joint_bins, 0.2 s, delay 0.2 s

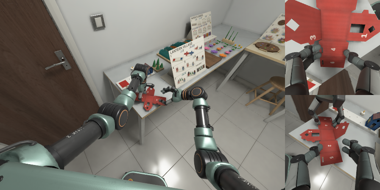R joints 23 0 80 50 -79 8, 619 -64 76, 33 75 -57, 94 -23 25, 51, tips 0 -34 146, 12 33 147, -12 33 146. L joints 50 -16 43 -10 -94 7, 639 81 30, 0 0 -100, -100 8 0, 56, tips 0 37 142, 12 -36 143, -12 -36 143. Torso joints 700. Base. Camera 131 9 657, 64 8 -77, 13 -99 0

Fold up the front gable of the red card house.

130 130 122 132 127 116 103 128 128 128 128 128 128 128 128 128 128 128 130 128 126 158 82 128 128 128 128 128 128 128 128 128 128 128 128 128
